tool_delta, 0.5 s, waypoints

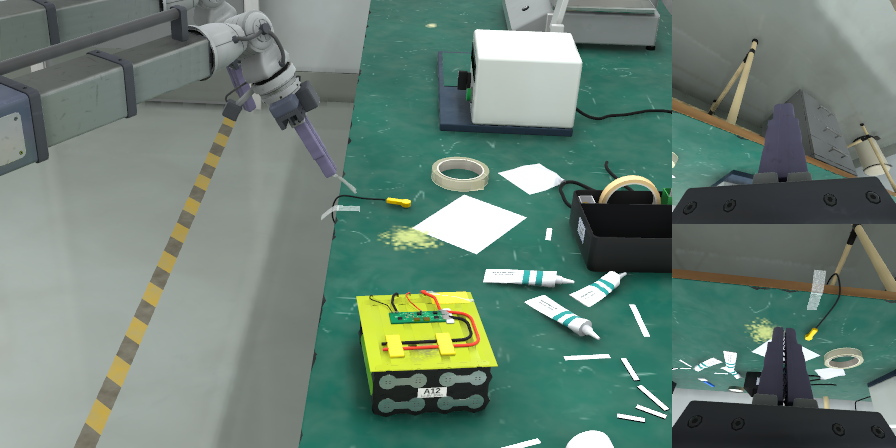R -3 678 1370, 50 87 -4, 7 0 100, 1. L -148 696 1661, 26 94 21, -65 1 76, 0. Camera 1525, 1 49 87, 100 -1 0

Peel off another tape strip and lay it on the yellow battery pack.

R475470509499496499499 L500499499500500500501
